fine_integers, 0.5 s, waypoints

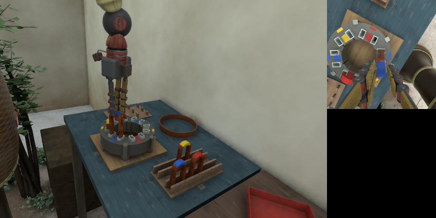R 490 -89 198, -1 1 -100, -86 -51 0, 25. Base. Camera 245 -685 509, 55 72 -42, 82 -56 10
48963,-8857,19845,-27222,15592,137,2514,0,0,0

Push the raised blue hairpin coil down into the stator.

49428,-8714,20812,-27242,15596,-87,14,53,-1,0
